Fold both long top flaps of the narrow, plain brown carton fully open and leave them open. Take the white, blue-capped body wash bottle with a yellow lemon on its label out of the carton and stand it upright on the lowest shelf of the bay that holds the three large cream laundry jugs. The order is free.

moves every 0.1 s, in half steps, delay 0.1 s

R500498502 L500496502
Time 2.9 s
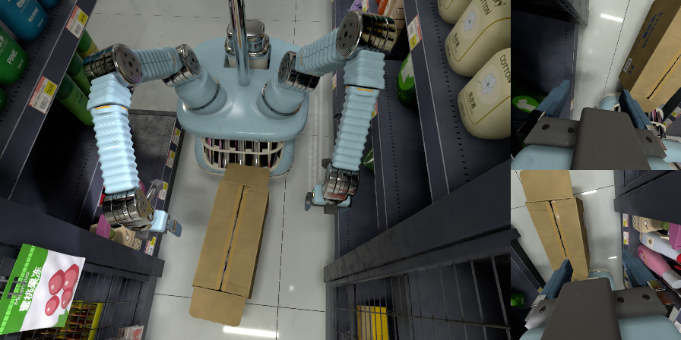C566 R422708295500600500401500510094e410630372 L542724314500600500401500510094e552620380

R504504506500500502500 L500484508496498498500
R515512509500500508500 L501466518490492495500
R525524519501502514500 L504438532483486491500
R536538526503502518500 L507416546477480487500
R542544530503502522500 L507400554473478484500
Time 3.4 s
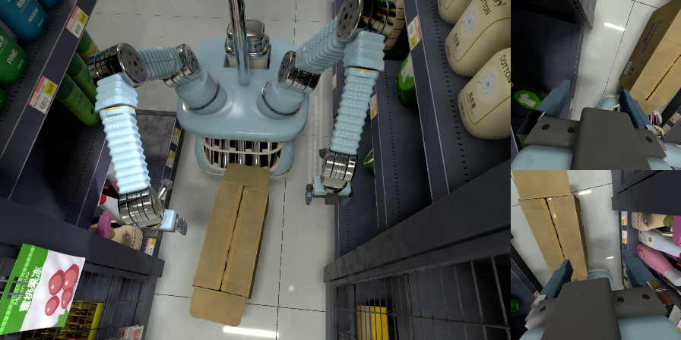C566 R427714298491600501401491511094e415630372 L543713320506599489400506501094e553614394

R544546529503502522500 L507398556473476484500
R544546529503504522500 L507398556473476484500
R544546529503504522500 L507398556473476484500
R544546529503502522500 L509396556473476482500
R544546529503502522500 L509396558473476482500
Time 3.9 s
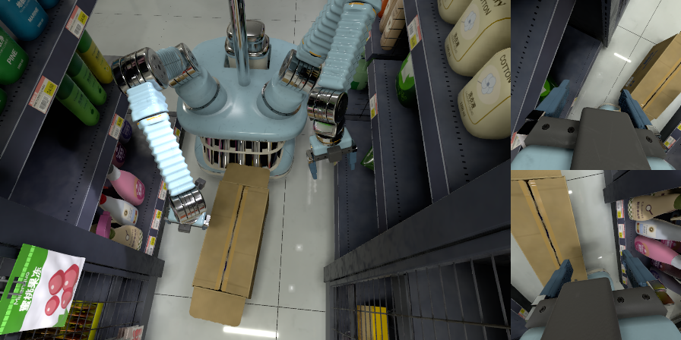C566 R439727306472596505405471513094e429632368 L545687334525591468404518477094e558611425

R544546529503502524500 L507394558471476484500
R544546531503502524500 L507394558471476484500
R544544531503502522500 L508394560473476482500
R542544530501504520500 L508396560475476481500
R544544529503502522500 L508394560473476484500
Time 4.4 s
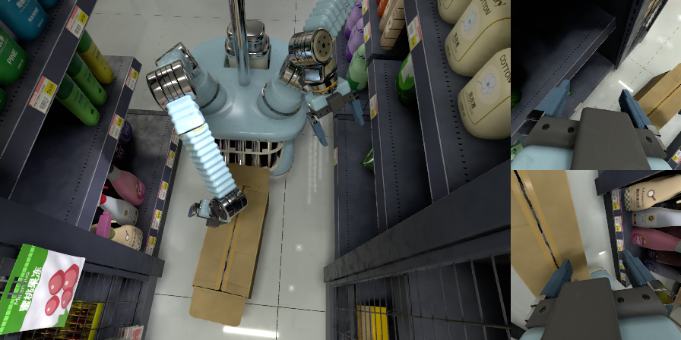C566 R451740314451587509414450514094e447640365 L547658351548574453416522450094e560616445

R544544529503502522500 L507394558473476484500
R544544529503502522500 L508394560473476484500
R544544529503502522500 L508392562473476482500
R546544529503502522500 L508392562473476482500
R546544529503504522500 L506392562473476484500
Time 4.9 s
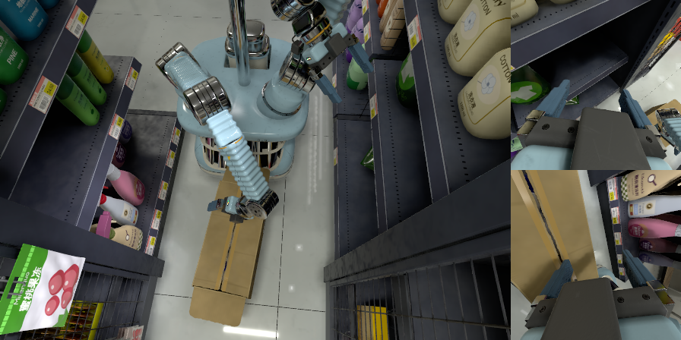C566 R462751321436576513425435514094e465655364 L550634365566555449431519431094e558619456

R538538526503502518500 L505404556475480485500
R529528520501502514500 L503424544481484487500e468502528
R519516513500502508500 L500454528489488491500e467500522
L499478512e481500511
hold
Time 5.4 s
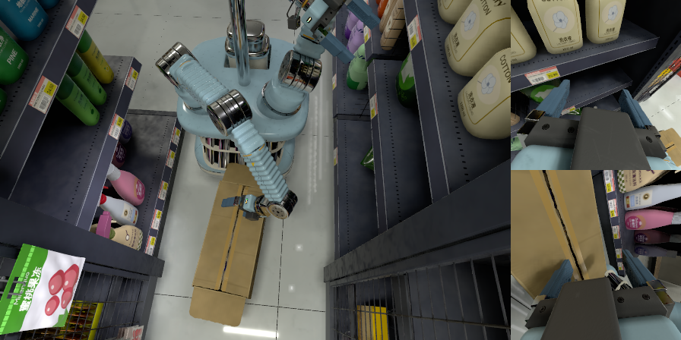C566 R468758325428568515433427514094e474666364 L550618374576542451441514420094e552620462

hold
hold
hold
L498496502
R498494500 L498494502
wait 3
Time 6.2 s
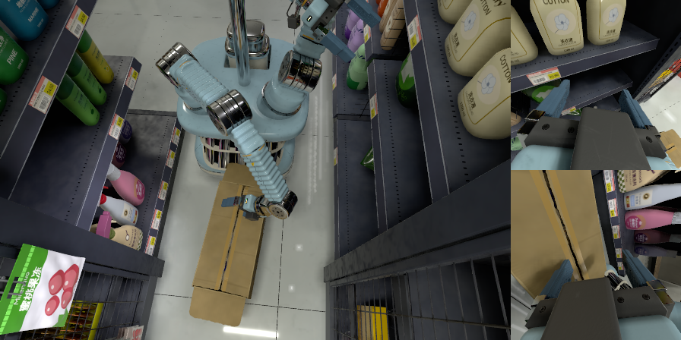C566 R468758325429568515433427514094e474665364 L551618374576542451441514420094e552620462

R496508502
R492520502500498500500
R484534505
R480540505
R474536506
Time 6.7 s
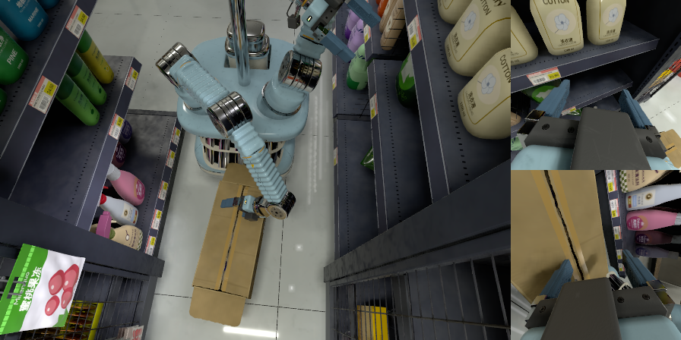C566 R466763326428568515433427513094e474668363 L551618374576542451441514420094e552620462

R472526506
R470516506
R470508506
R480488503
R492468502 L496500500
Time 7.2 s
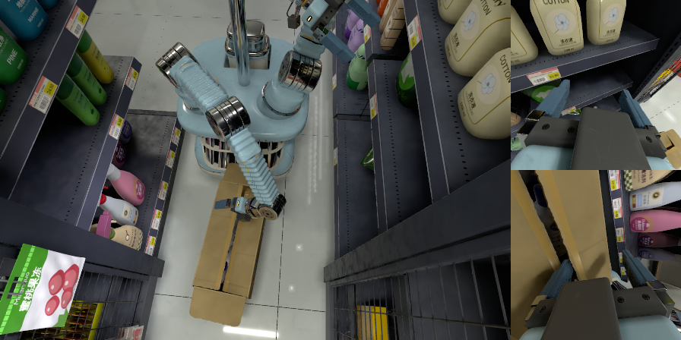C566 R459769327428568515433427513094e472668362 L551618374576542451441514420094e552620462

R496454502 L488514493504502502500
R492448502 L477534479512506501500
R484444503 L464556466522510503500
R476442505 L453574455528512504500
R464442508 L449582451530512504500
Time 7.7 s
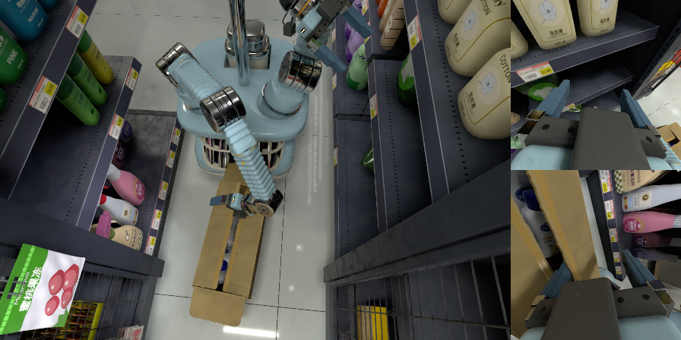C566 R456757327429568515433427513094e468657365 L545627369573548453437521425094e551616454

R453444511498500498500 L449584451530512504500
R439458514497500490500 L449582453530512506500
R427474514497500482500e430434508 L449582451530512506500
R423496515497500476500e418442503 L449580451530514506500
R421512515494500470500 L449582451532514506500
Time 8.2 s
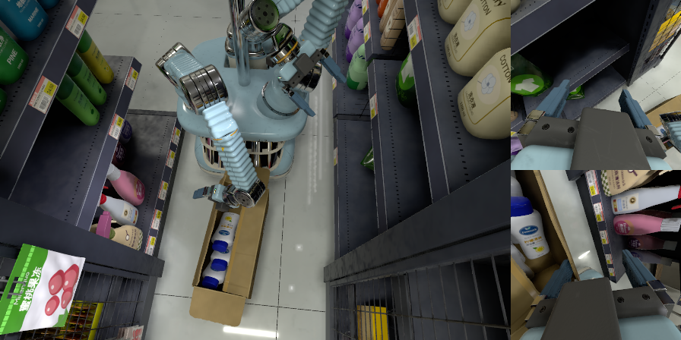C566 R442747330435575513427434515094e454640368 L532649355567563461429538440094e550609431

R427528516492500468500 L449582451532512506500
R433538514492500466500 L449580453530512504500
R441552514494500464500 L449582453530514504500
R451560511494500464500 L451580453530514506500
R464566508494500468500 L451580453530512506500
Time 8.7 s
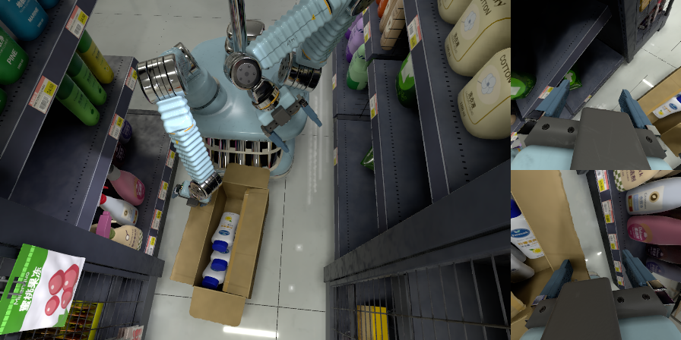C566 R424758334460591508410460518094e433635366 L519671342560575474422549461094e548611399

R476568505494500470500 L449580453530512506500
R488558503495500478500 L449580453528512504500
R496536502495500488500 L451580455526512504500
R500482508498500494500 L451580457524512503500
R501430518 L451580459522512501500
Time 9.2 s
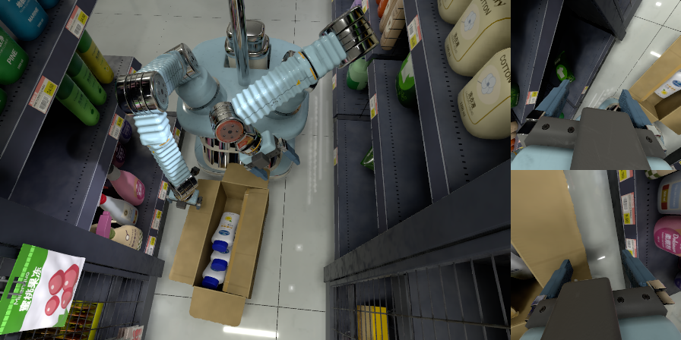C566 R420772335479598504404478519094e424639363 L506693330555583489417553484094e540622371

R498404528 L450580461520512499500
R492404535 L448582463516512497500
R482408543502500498500 L448582467510512495500e444570431
R477412549502498498500 L448582467508512494500e440572439
R471416552502498498500 L448582469504510492500e435572450
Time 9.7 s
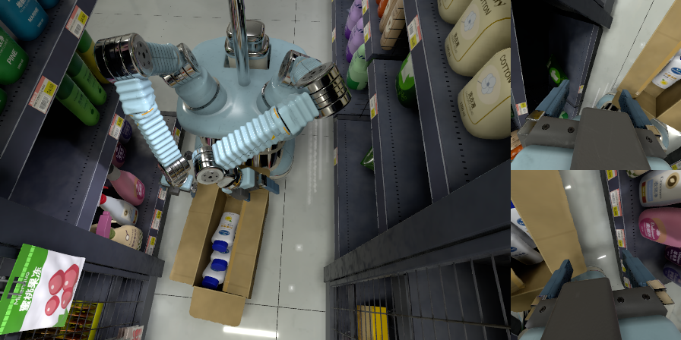C566 R417749344481598503404481519094e414621383 L493715320557582497418557501094e526640351

R471420552 L446582471499510490500e425572458
R475434546500500498500 L446582475497510490500e424572468
R482452533 L446582475497510488500e420574477
R489474519 L446582473497510488500e419580483
R496488508 L444582473497512488500e417582491
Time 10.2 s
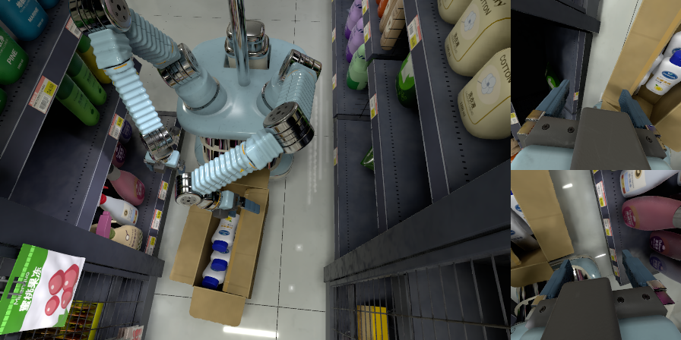C566 R411733354483599502403483518094e405613401 L479738313565576493425565508094e505660343

L446582473497512488500e420586499
L446576473495510490500e420588507
L457564479496508492500
L469544484498508494500
L483522489
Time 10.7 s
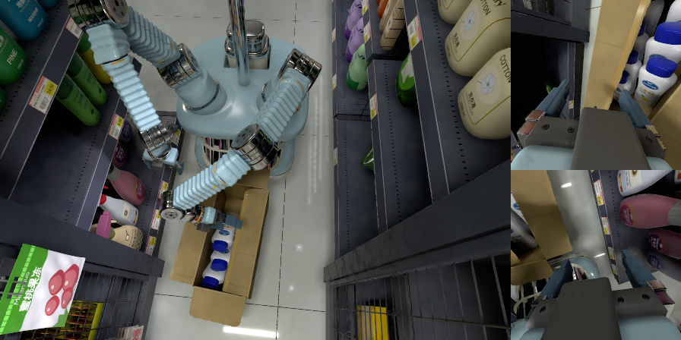C566 R411733355483598503403482518094e405613402 L466758307571569487433573513094e487680345

L494504496498502500500
hold
L500496500
hold
hold
hold
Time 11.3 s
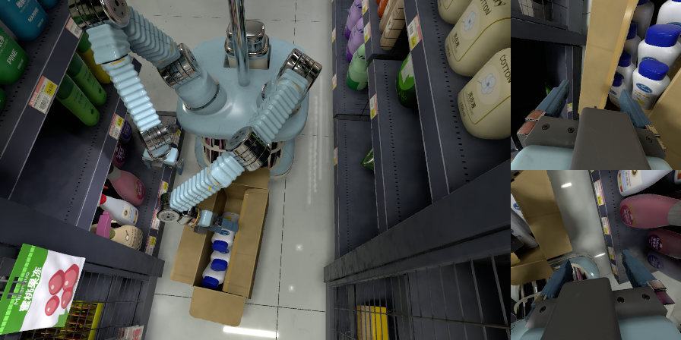C566 R411733355483598503403482518094e405613401 L464760306572568485433573514094e486681345

R502496500 L502496498
hold
L502496500
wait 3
L508506500
L518518497
L528530496
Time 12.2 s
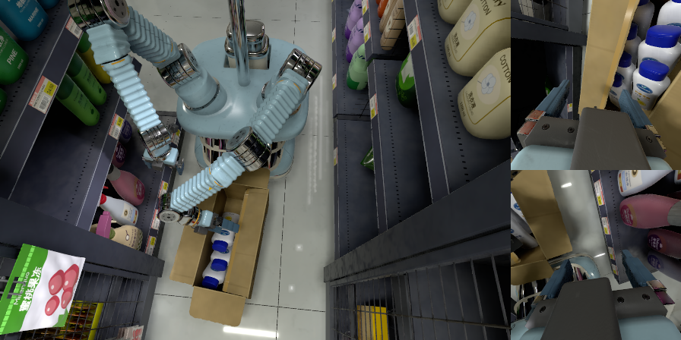C566 R411733354483598503403482518094e405613401 L465761306572568485433573513094e487682345

L534538496
L538542496
L538540496
L532532496
L528524494
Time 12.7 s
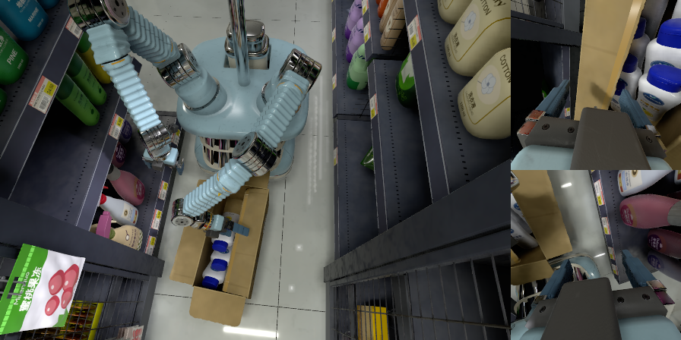C566 R411733354483598503403482518094e405613401 L474772305572568485433573513094e491685342

L524518495e516516491
L520512497
L512492499
L502468500
L496454500
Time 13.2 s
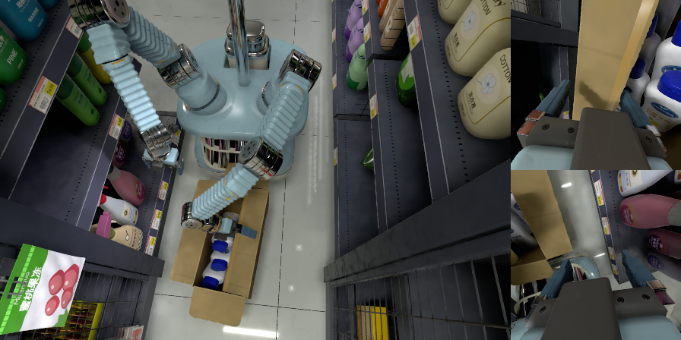C566 R411733354483598503403482518094e405613402 L479773304571568485433573514094e495685341

L498450500
L504444500
L508440500
L514440497e522462499
L522442497e528464496
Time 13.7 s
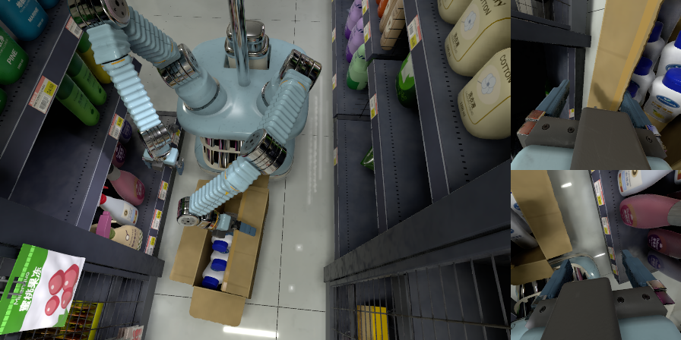C566 R411733354483598503403482518094e405613402 L479761304571568485433573514094e498674341

L534442494e538458498
L546444491502498502500
L561456488502498508500
L573470488503500516500
L579490485505500524500
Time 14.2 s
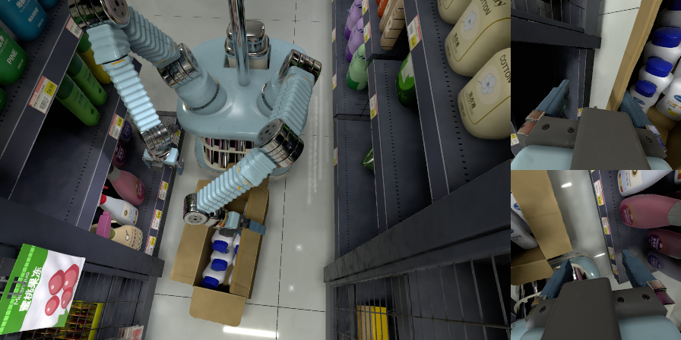C566 R411733354483598503403482518094e405613401 L491748301569571486430570514094e513662341

L577508485506500530500e606476500
L575526486506498532500
L569540486506500536500
L559552488508500536500
L552560491508500536500
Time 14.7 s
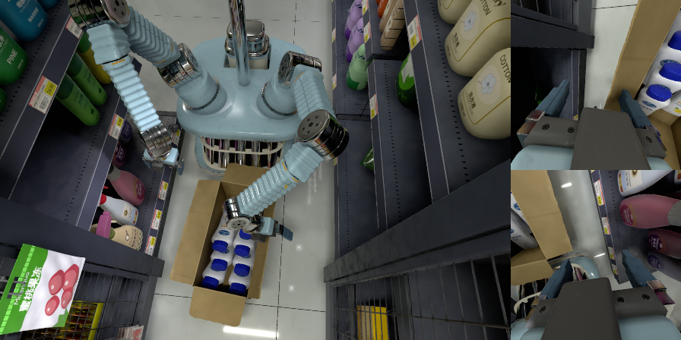C566 R411733354483598503403482518094e405613401 L510754298546588490413547518094e540658342

L540568492506500534500
L526570494506500530500e562546500
L512560497503500522500
L502536500503500514500
L490480503
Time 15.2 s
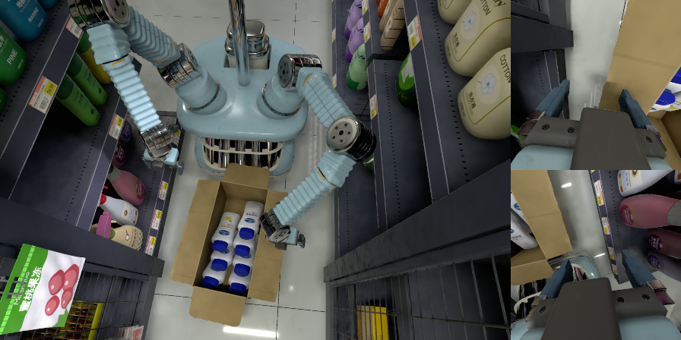C566 R411733354482598503403482518094e405613401 L517772296521598496404522520094e553667342

L478426503500500502497
L456406507496502506500
L434420510495502510494e493462512
L411450515493504516500
L397476516491504521494
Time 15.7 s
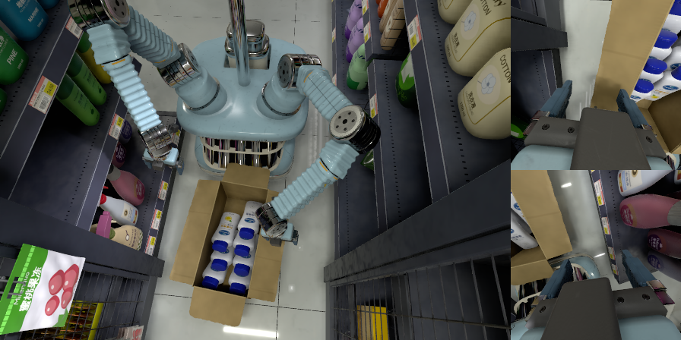C566 R411733354482598503403482518094e405613401 L506755298515599493403516520085e551658345

L387490519489506523500
L387496519487506525494e471506490
L389500519487506525500e471512488
L391504516489506523495e467516486
L395514512491506521500e459522482
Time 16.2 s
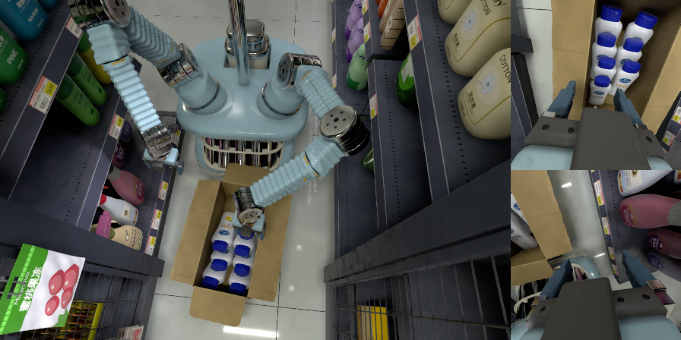C566 R411733354482598503403482518094e405613401 L474755302492598482403497525068e543659343

L408528507491504519500e457532481
L426550500493502514500e457548477
L448564493
L467560490
L483546489
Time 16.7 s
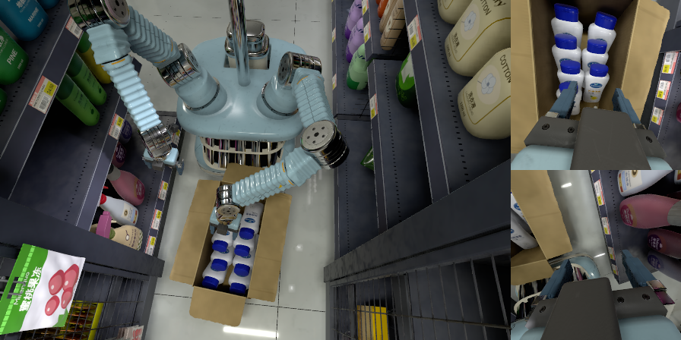C566 R411733354482598503403482518094e405613401 L457766303483596478404489527068e532669337

L494524494
hold
hold
hold
L498512496
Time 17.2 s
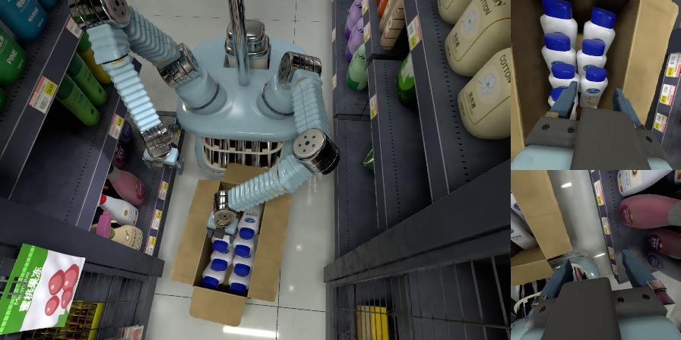C566 R411733354483598503403482518094e405613401 L456771302483596478404489527068e530672337

L494528492
L489548489498502502500
L487558487
L489564485e477558491
L487560485e476558493
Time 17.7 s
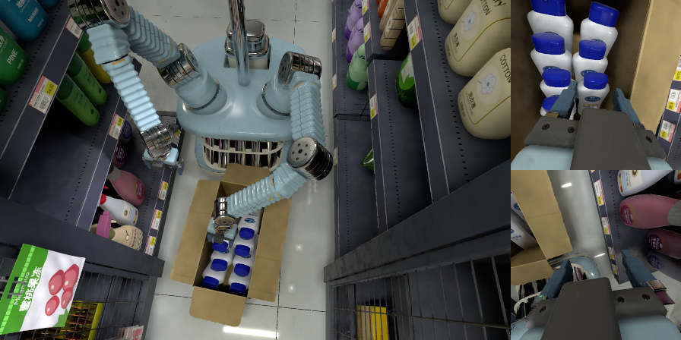C566 R411733354483598503403482518094e405613401 L453784298482596478405488528068e526682335

L491548488e484546497
L494534492
L496524494
L494520494
L496516496
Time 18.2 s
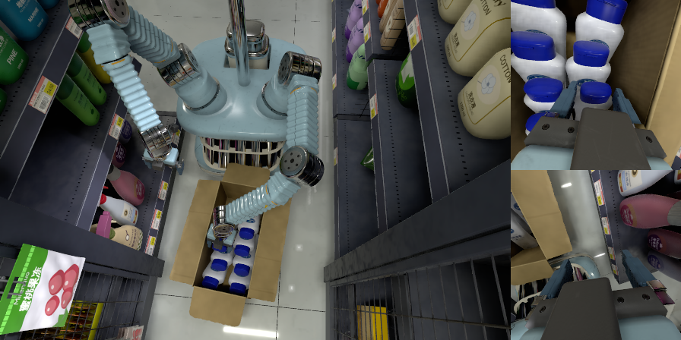C566 R411733354483598503403482518094e405613401 L452794296482596478405488528067e522690334

L496512496
hold
hold
hold
L498498502500500500480
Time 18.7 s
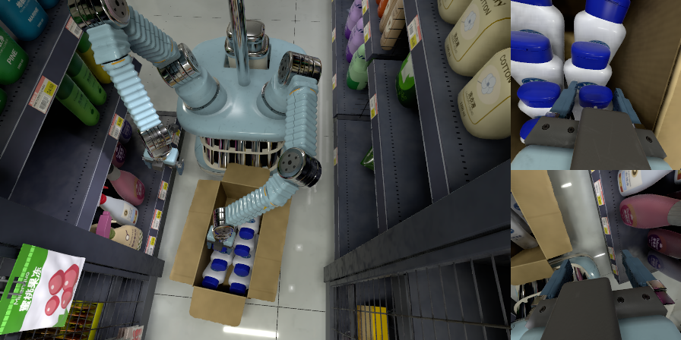C566 R411733354483598503403482518094e405613401 L451796295482596477405488528068e521692335

hold
hold
L502498500
hold
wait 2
L504478500498498496500
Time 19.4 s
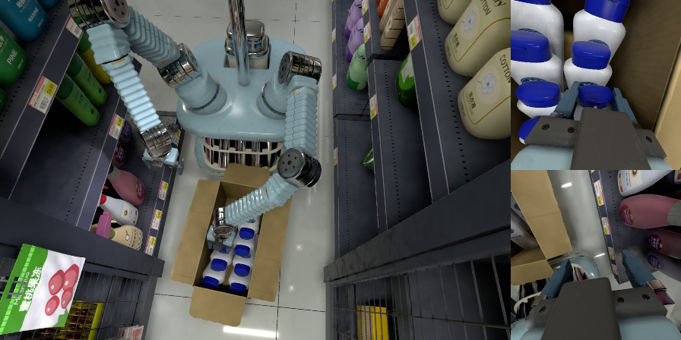C566 R411733354483598503403482518094e405613401 L451796296482596478405488528060e521692335

L508456498494492492500
L508424498491486488500
L512404497489484487500e492430506
L508390496485484491500
L506386494480484495500
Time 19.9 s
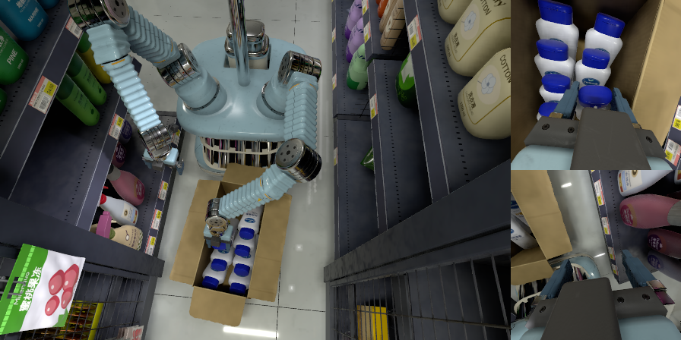C566 R411733354483598503403482518094e405613401 L454775295494594466401499516060e520676336

L502386494478484497500
L500386492476486499500e501426522
L498384492476488501500e505432524
L502386494474486504500
L512390495474484502500
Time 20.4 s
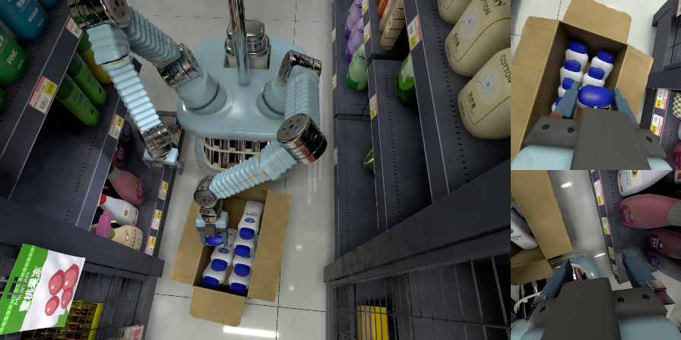C566 R411733354483598503403482518094e405613401 L454747293499584445400501504059e520657342

L528396496474480500500
L546412499474476498500
L560432504476472495500
L572450506480470493500
L579458509480470493500e515476515
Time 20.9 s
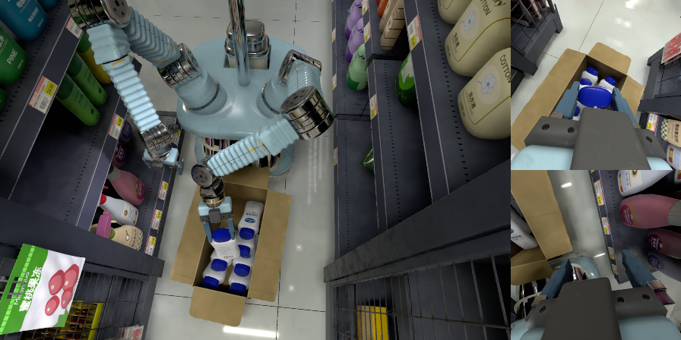C566 R411733354483598503403482518094e405613401 L466730293514571431402503483059e522643350

L585462509480468493500
L585464509482468493500
L585464511482468493500
L583466511480468493500
L583466511480468493500
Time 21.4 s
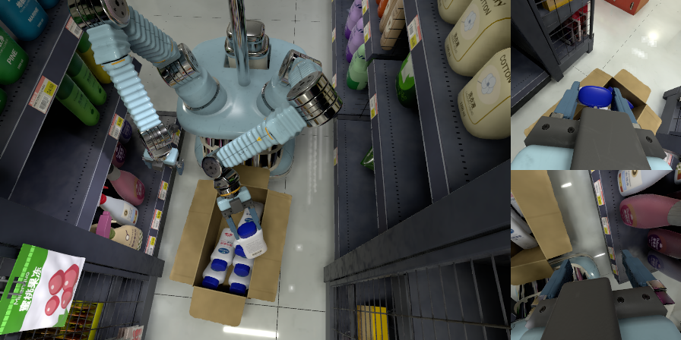C566 R411733354483598503403482518094e405613401 L488721296538558428410503456059e526637354

L581464511480470493500
L569470510484474495500
L551478509488480497500
L526488506
L510492501498496498500
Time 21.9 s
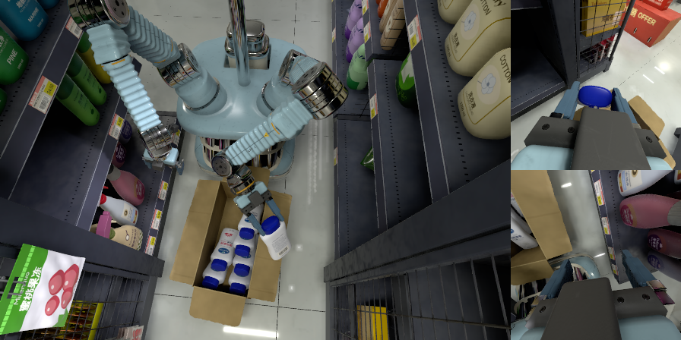C566 R411733354482598503403482518094e405613401 L503716298554548430421500439059e528634356

hold
L500496500498500498500
hold
hold
L506498502500498500500
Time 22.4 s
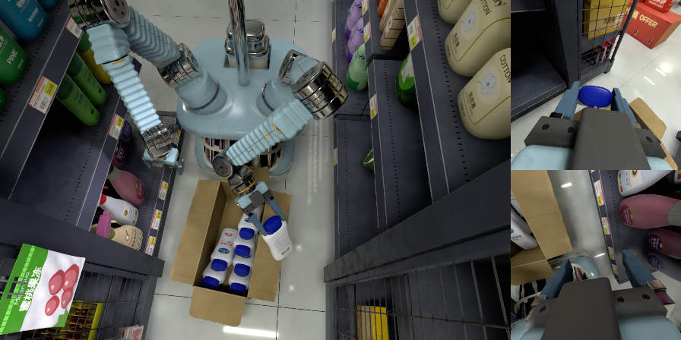C566 R411733354482598503403482518094e405613401 L503716298554547431421500438059e528634356

L534510502504488502500
L584532503511468509500e520498503
L635550510515448517500e529490510
L663556520517434525500e533486516
L662548531518428529500e535486518
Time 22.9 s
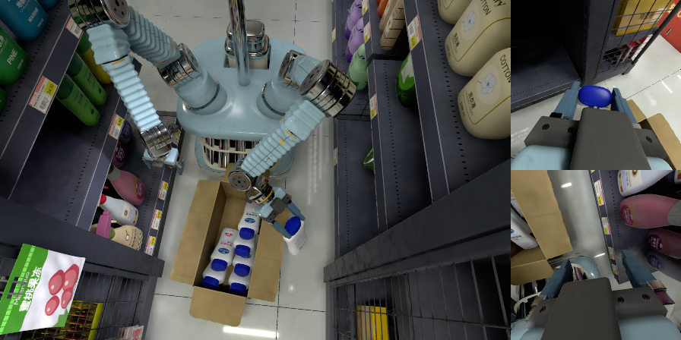C566 R411733354482598503403482518094e405613401 L528726300567561457446500416059e534633358

L640534532512432527500e531488516
L600518524505448522500e521492511
L555506515501470512500e510496505
L522498507500488504500e502500502
L504496504
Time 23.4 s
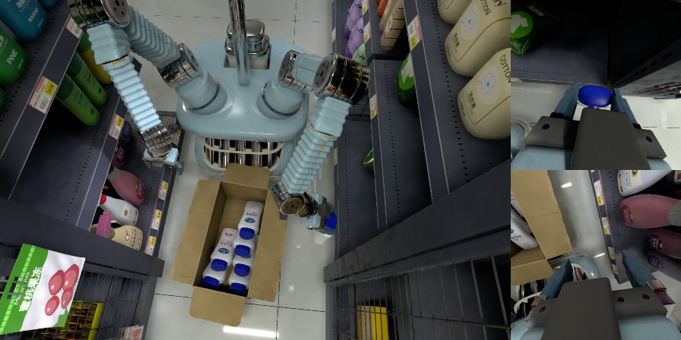C566 R411733354482598503403482518094e405613401 L551732305566574489482500402059e540631361

L498494500500500500500
hold
hold
L518504501500498500500
L540512502
